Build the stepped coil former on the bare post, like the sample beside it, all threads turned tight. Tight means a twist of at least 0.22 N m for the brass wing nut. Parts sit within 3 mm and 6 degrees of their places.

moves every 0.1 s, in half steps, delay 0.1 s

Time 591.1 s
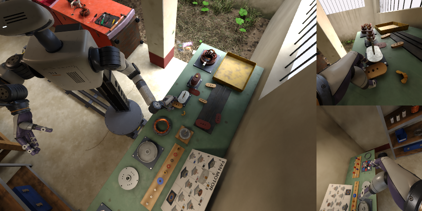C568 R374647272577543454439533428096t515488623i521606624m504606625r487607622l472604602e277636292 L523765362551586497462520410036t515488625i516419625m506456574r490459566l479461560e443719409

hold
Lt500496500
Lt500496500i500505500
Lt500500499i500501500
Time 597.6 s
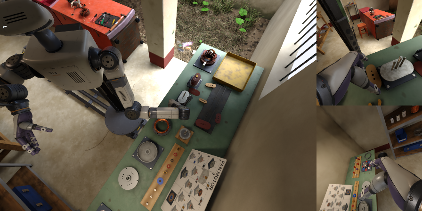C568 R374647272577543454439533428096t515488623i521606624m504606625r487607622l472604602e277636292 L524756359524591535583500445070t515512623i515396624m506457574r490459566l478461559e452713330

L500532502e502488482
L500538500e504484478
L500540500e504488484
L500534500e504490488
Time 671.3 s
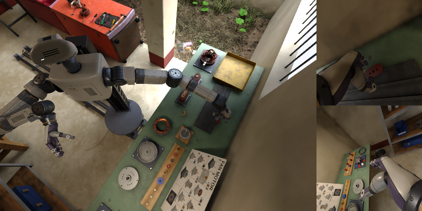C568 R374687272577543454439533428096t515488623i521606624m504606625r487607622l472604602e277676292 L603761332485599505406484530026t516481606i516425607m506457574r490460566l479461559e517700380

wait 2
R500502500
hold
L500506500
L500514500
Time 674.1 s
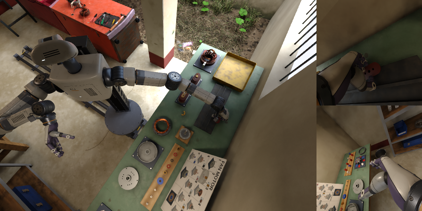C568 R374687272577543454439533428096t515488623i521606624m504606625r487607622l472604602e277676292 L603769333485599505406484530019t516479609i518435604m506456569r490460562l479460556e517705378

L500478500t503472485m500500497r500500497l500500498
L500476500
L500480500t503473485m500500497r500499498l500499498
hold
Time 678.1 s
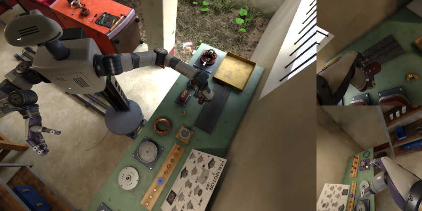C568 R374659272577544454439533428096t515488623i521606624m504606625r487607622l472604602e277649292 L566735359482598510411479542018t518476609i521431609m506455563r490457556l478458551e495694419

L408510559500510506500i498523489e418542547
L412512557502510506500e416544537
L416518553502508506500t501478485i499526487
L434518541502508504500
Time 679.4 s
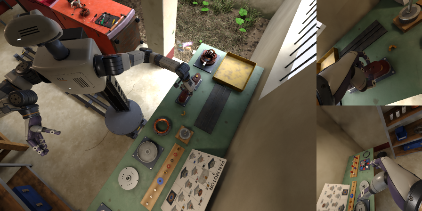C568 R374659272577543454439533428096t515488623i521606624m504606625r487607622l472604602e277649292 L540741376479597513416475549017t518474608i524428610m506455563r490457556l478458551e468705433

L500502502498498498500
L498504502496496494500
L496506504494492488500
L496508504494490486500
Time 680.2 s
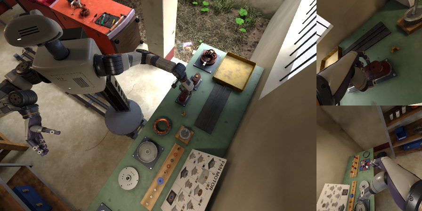C568 R374659272577543454439533428096t515488623i521606624m504606625r487607622l472604602e277649292 L540743377487599507412485545018t520475608i524428610m506455563r490457556l478458551e461709434

L500510500
hold
L500502500
hold
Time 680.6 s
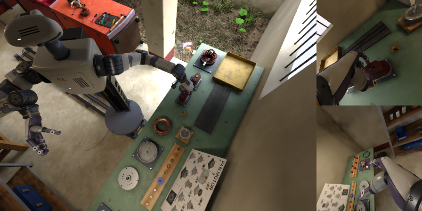C568 R374659272577543454439533428096t515488623i521606624m504606625r487607622l472604602e277649292 L540745377488599507411486544018t521475608i523429610m506455563r490457556l478458551e460710433

hold
L500502500502502498500
L500506500502504498500
L500512500504508500500
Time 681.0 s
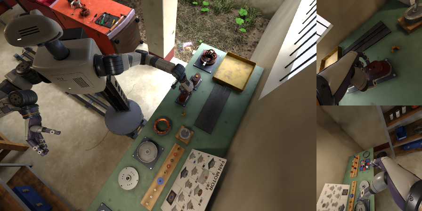C568 R374659272577543454439533428096t515488623i521606624m504606625r487607622l472604602e277649292 L540745377489599508412486545018t521475608i523429609m506455563r490457556l478458551e460710433

L500514500504508500500
L500514500504508500500
L500510500504506498500
L500506500502504500500
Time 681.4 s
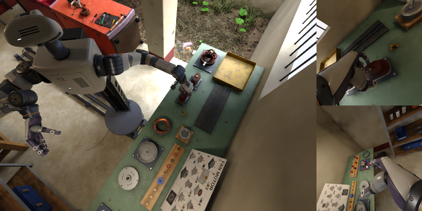C568 R374659272577543454439533428096t515488623i521606624m504606625r487607622l472604602e277649292 L540748377489599511414485549018t521475608i523429609m506455563r490457556l478458551e460710433

hold
hold
Lt502478487i498523489
Lt502481492i496517496
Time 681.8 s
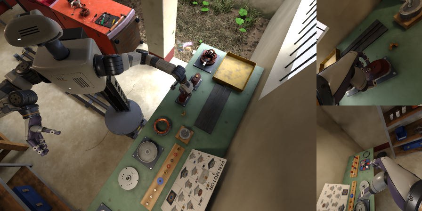C568 R374659272577543454439533428096t515488623i521606624m504606625r487607622l472604602e277649292 L540748377489599512415485550018t521475608i523429609m506455563r490457556l478458551e461709434

Lt503492506i496506509m500500503r500500501
Lt498514516i497480517m500501507r500503503l500500501
Lt497529516i498467512m500502508r500501505l501502503
Lt495533510i499469504m500501508r500502508l500502504
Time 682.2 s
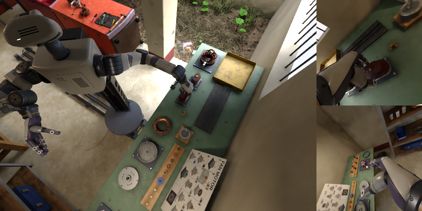C568 R374659272577543454439533428096t515488623i521606624m504606625r487607622l472604602e277649292 L540748377489599512415485550037t520486623i515411626m506457569r490459559l478459552e461709434

Lt497524500m500500505l501502507
L500500498t498511498i501495499m500499503l500501505
Lt498506498r500500502
Ll500500501
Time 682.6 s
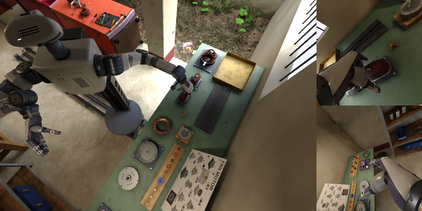C568 R374659272577543454439533428096t515488623i521606624m504606625r487607622l472604602e277649292 L540748377489599512415485550070t516511624i515396624m506456574r490460565l479461559e461709434

L500498500t500493501i500505501r500500501
L500488500500498500500t500486501i500512501
L500476500498496500500t500486501i500512501
L500460500496490500500t500489500
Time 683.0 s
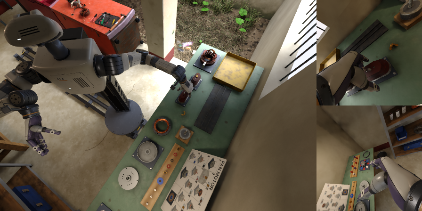C568 R374659272577543454439533428096t515488623i521606624m504606625r487607622l472604602e277649292 L540746377489599511414485549052t515499625i515408626m506456574r490460566l479461559e461709434

L500452498494482502500t500489500i500508499
L502448494490472504500t500489500i500510500
L502454488486464504500t500495500i500510500
L500460480484460502500t500497500i500505500
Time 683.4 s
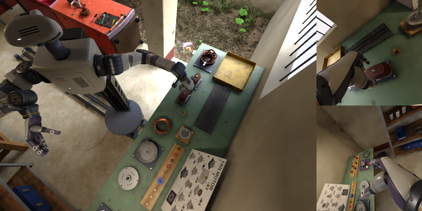C568 R374659272577543454439533428096t515488623i521606624m504606625r487607622l472604602e277649292 L540738376487599505409486538037t515488625i515417626m506456574r490460566l479461559e462709433

L498468474484460502500t500498500i500503500
L496476466484462500500t501486498i501513498m500500498r500500498l500500499
L498484462484460500500t500498500i500505500m500501500r499500500l501500500
L496494456484460498500i499498500m500500501l500500501
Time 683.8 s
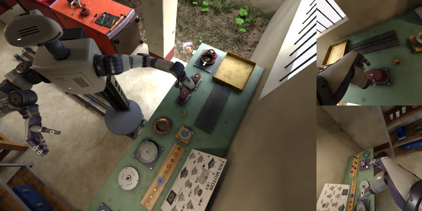C568 R374659272577543454439533428096t515488623i521606624m504606625r487607622l472604602e277649292 L540732370487599490402488514025t515481624i516426625m506456573r490460565l479461559e463713429

L496502456484460498500r500500501l500500501
L494508456484460496500t500503500
L494512458484460496500
L494518458486460494500
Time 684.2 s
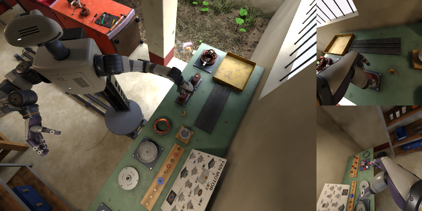C568 R374659272577544454439533428096t515488623i521606624m504606625r487607622l472604602e277649292 L539732362493597477401490489031t515485625i515421625m506456575r490460566l478461560e463720421

L494522460486462494500
L494526462486462492500
L494528464486460492500
L494532466488460490500
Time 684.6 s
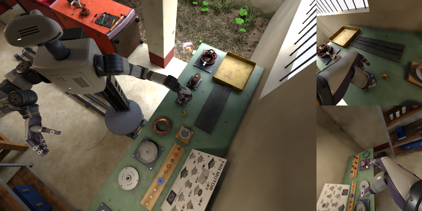C568 R374659272577544454439533428096t515488623i521606624m504606625r487607622l472604602e277649292 L539737354505594467407492465032t515486624i515421625m506456575r490460566l478461560e458727412

L494536468488460490500e462530450
L494540472488460490500e458528452
L494542474488460488500e466520466
L494542478490460488500e480510486
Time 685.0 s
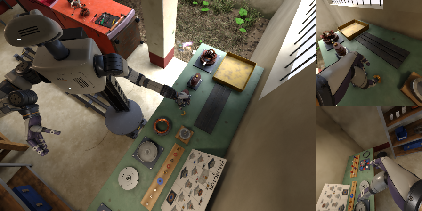C568 R374659272577543454439533428096t515488623i521606624m504606625r487607622l472604602e277649292 L538743348520591463419494442032t515486624i515421625m506456575r490460566l478461560e451733402

L494544482492462486500e494500502
L496546488492464488500e498498504
L496546492494468488500e498500502
L498538496496476492500e502500500
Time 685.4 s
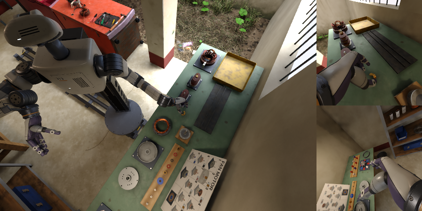C568 R374659272577543454439533428096t515488623i521606624m504606625r487607622l472604602e277649292 L538751345537586465435496424032t515486624i515421625m506456575r490460566l478461560e449734400

L498526498498486494500e506498506
L500514500498492498500e512494510
L500508500e514492512
Le510494508
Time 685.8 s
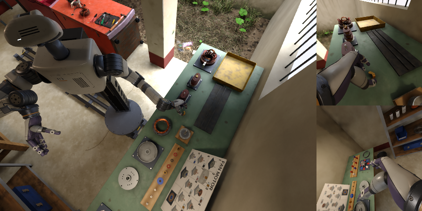C568 R374659272577543454439533428096t515488623i521606624m504606625r487607622l472604602e277649292 L538756344543584467443497418032t515486624i515421625m506456575r490460566l478461560e450734402

hold
hold
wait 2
L500508500e504496506
L498518500e508494514
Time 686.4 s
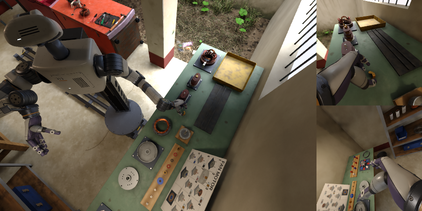C568 R374659272577543454439533428096t515488623i521606624m504606625r487607622l472604602e277649292 L538756344543584467443497418032t515486624i515421625m506456575r490460566l478461560e451733402

L498532500e512490522
L498540500e508492518
L500540502e506492514
L500534500e506494512
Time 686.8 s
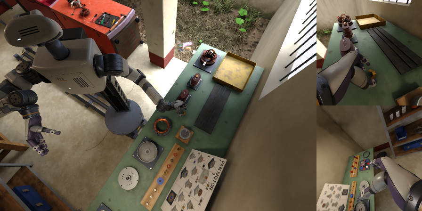C568 R374659272577543454439533428096t515488623i521606624m504606625r487607622l472604602e277649292 L537762344543584467443497418032t515486624i515421625m506456575r490460566l478461560e452732405

L500522500e512492514
L500514500e514492514
Le510494510
L500504500
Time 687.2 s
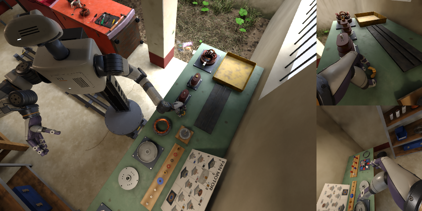C568 R374659272577543454439533428096t515488623i521606624m504606625r487607622l472604602e277649292 L537766344543584467443497418032t515486624i515421625m506456575r490460566l478461560e454731407

hold
Li500499500
hold
Lt500494500i500505500
Lt500495500
Lt500495500
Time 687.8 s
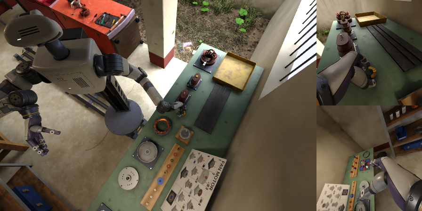C568 R374659272577543454439533428096t515488623i521606624m504606625r487607622l472604602e277649292 L537767344543584467443497418031t515485624i515421625m506456575r490460566l478461560e455730408

Lt500496500i500505500
Lt500496500i500505500
Lt500496500i500505500
Lt500499500i500502500
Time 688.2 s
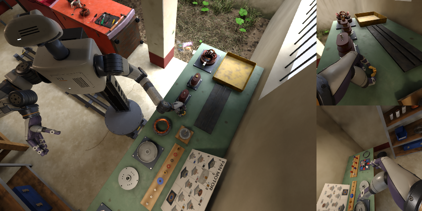C568 R374659272577543454439533428096t515488623i521606624m504606625r487607622l472604602e277649292 L537767344543584467443497418024t515479625i515425626m506456575r490460566l478461560e455730408

Lt500495499i500507499m500500498r500500498l501500498
Lm500500497r500500497e484508492
Lt500494499i500508499m500500497l501500497e458520472
Lm500500497r500500497e438532452
Lm500500497r500500497l500500497e428534439
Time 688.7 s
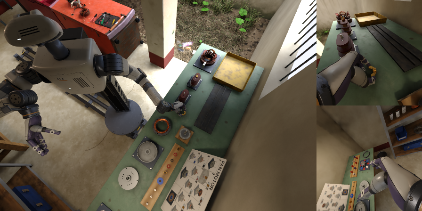C568 R374659272577543454439533428096t515488623i521606624m504606625r487607622l472604602e277649292 L538767344543584467443497418022t515478624i515426626m506456572r490460563l479461558e452732406

Lm500500497e431530431
L498500498e437524434
L500490500m500500497r500499498l500499499
L500478500e496502492
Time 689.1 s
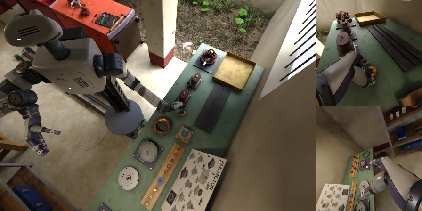C568 R374659272577543454439533428096t515488623i521606624m504606625r487607622l472604602e277649292 L537766344543584467443497418022t515478624i515426626m506456569r490460561l479461555e440737394

L502456502502502502500t500495499i501506499e530494520
L502446502504506506500t500496499i501505499r500499500e552486534
L504444502510512514500m500500501e570482539
L506452504516516520500t500495499e574480527
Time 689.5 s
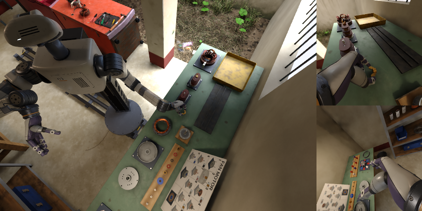C568 R374659272577543454439533428096t515488623i521606624m504606625r487607622l472604602e277649292 L537760344541585467442497419023t515479624i515427626m506456566r490459559l479460554e443737395

L506458506520520524500r499500501l500500501e568482515
L506462508522520526500e564482507
L504464512524522526500
L506468514524522524500
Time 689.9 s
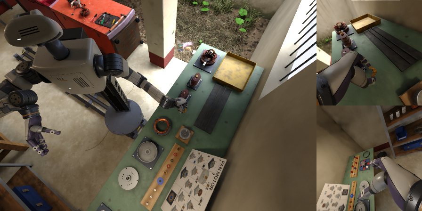C568 R374659272577543454439533428096t515488623i521606624m504606625r487607622l472604602e277649292 L538752346525593474433497426023t515479624i515427625m506456567r490459560l478460555e456733399

L506470516526522524500
L506470516526522522500
L506470516528522522500
L506472516528520520500
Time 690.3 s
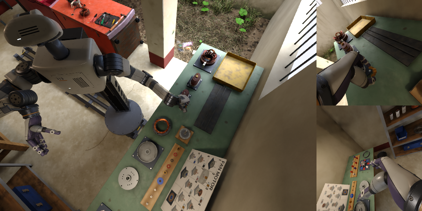C568 R374659272577543454439533428096t515488623i521606624m504606625r487607622l472604602e277649292 L538746349507599488423498436023t515479624i515427625m506456567r490459560l478460555e467729400

L506476516526518518500
L508478512520516512500e512504472
L506482512518516510500e459550400
L500484512522516514500e441562370
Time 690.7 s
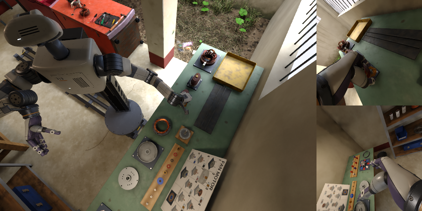C568 R374659272577543454439533428096t515488623i521606624m504606625r487607622l472604602e277649292 L539741353495600505416498446023t515479624i515427625m506456567r490459560l478460555e475725399

L496484516528518516500e457540384
L500478518534520516500e487514426
L504480522534522514500e496504454
L504480522534522514500t501495499e502500474
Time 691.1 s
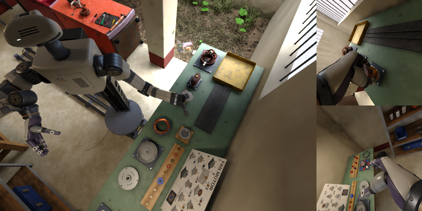C568 R374659271577543454439533428096t515488623i521606624m504606625r487607622l472604602e277649292 L539737356487597521411498455023t515479624i515427625m506456567r490459560l478460555e467733379

L502482522532522512500e504498490
L502482522532522510500e506498504
L502482524534522508500m500500501e502500510
L502484526534522508500e498502510
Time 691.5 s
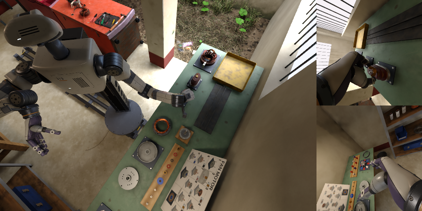C568 R374659272577544454439533428096t515488623i521606624m504606625r487607622l472604602e277649292 L539734361484589544405498468023t515479624i515427625m506456567r490459560l478460555e468733375

L502486526534522506500e492504508
L500492526534522506500e484506510
L500494528534522504500e478508514
L500502528534522504500e470510516
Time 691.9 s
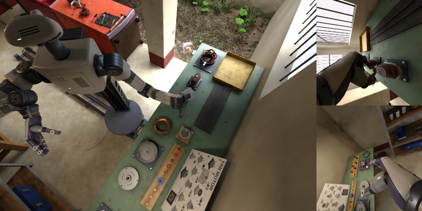C568 R374659272577543454439533428096t515488623i521606624m504606625r487607622l472604602e277649292 L540730367488576564402500482023t515479624i515427625m506456568r490459560l478460555e467734377

L500510526534520502500e464512518
L498520520532520502500e458512516
L498528514530518500500e462510524
L498528508522514500500
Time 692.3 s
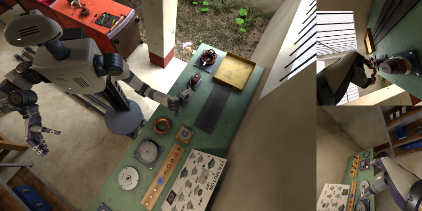C568 R374659272577543454439533428096t515488623i521606624m504606625r487607622l472604602e277649292 L540732373498557582400500498023t516479624i515427625m506456568r490459560l478460555e459736381

L500522504514508498500
L500512502
L500508500502502500500
hold
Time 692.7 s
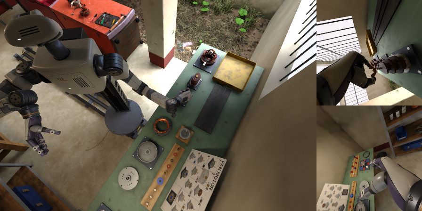C568 R374659272577543454439533428096t515488623i521606624m504606625r487607622l472604602e277649292 L540735374503550587400501503023t516479624i515427625m506456568r490459560l478460555e457736384

hold
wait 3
L500502500498500500500
L500504500494500498500
L500508500494500498500
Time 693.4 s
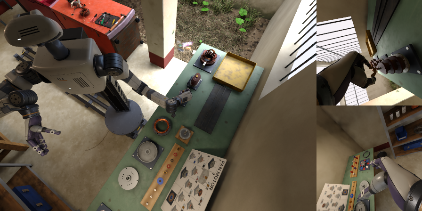C568 R374659272577543454439533428096t515488623i521606624m504606625r487607622l472604602e277649292 L540736374503550586400500503023t516479624i515427625m506456568r490459560l478460555e456737384

L500510502494500498500
L500512502
L500512500
L500512500
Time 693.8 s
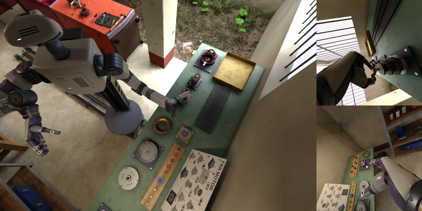C568 R374659272577543454439533428096t515488623i521606624m504606625r487607622l472604602e277649292 L540737374503553585400502503023t516479624i515427625m506456568r490459560l478460555e455737384

L500510500
L500508500
L500506500t499495500
hold
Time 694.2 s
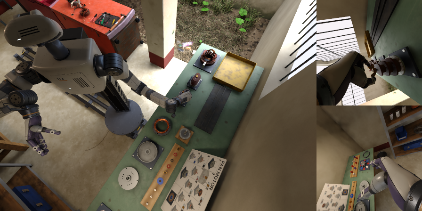C568 R374659272577543454439533428096t515488623i521606624m504606625r487607622l472604602e277649292 L540739374503553585400502503023t516479624i515427625m506456568r490459560l478460555e454737385

L500502500
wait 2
Lt500497500i500502500
Lt501500500i501500500
Lt500502500i500498500
Lt500504500i500496500
Lt500507500i500494500m500500502r500500501l500500501
Lt500505500i500496500m500500504r500501503l501501502
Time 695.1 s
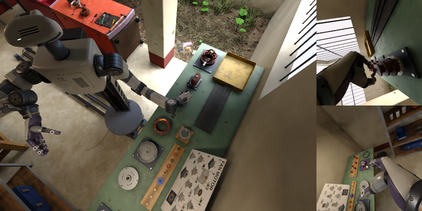C568 R374659272577543454439533428096t515488623i521606624m504606625r487607622l472604602e277649292 L540740374503553585400502503026t515481625i515424625m506456568r490459560l478460555e454737385

Lm500500504r500501504l501501503
Lm500500503
Lm500500502r500500502l500500502
Lr500500502
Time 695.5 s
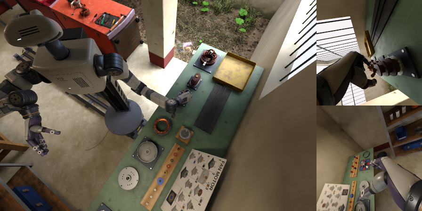C568 R374659272577543454439533428096t515488623i521606624m504606625r487607622l472604602e277649292 L540740374504553585400502503033t515486625i515420625m506456573r490460564l479461558e454737385

L500494500498500500500m500500501l500500501
L500486500
L500478500492496498500
L502474500486490494500
L502476500480484490500
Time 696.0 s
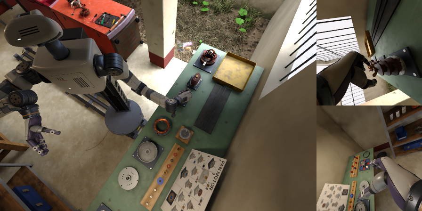C568 R374659272577543454439533428096t515488623i521606624m504606625r487607622l472604602e277649292 L540738374503555584400502503033t515486625i515420625m506456574r490460566l478461559e455737384

L500480502474480488500
L498486502472480486500
L498488502470478486500
L498490500470478484500
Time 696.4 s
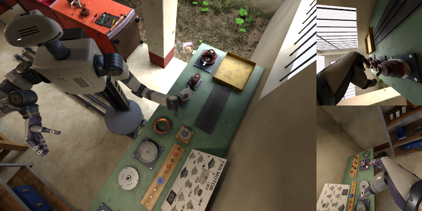C568 R374659272577543454439533428096t515488623i521606624m504606625r487607622l472604602e277649292 L540734374499567574401509490033t515486625i515420625m506456574r490460566l478461559e455737379

L496490500470478482500
L496492500472478482500
L494492500474478482500
L494492500474478480500
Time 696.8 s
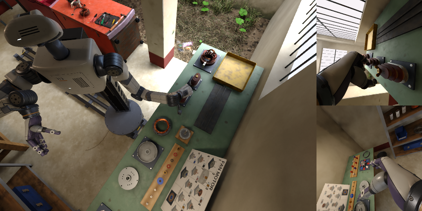C568 R374659272577543454439533428096t515488623i521606624m504606625r487607622l472604602e277649292 L539733374497581559405516474033t515486625i515420625m506456574r490460566l478461559e454738373

L494494500474478478500e484502484
L494496500474478476500
L492496500476478478500
L492498498476478476500
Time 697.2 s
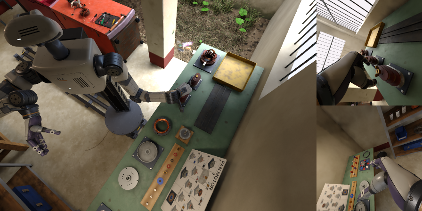C568 R374659272577543454439533428096t515488623i521606624m504606625r487607622l472604602e277649292 L538732373502590544413523457033t515486625i515420625m506456574r490460566l478461559e452738369

L492498496478478476500
L492502498478478474500
L492502498480478474500
L492504500480480474500
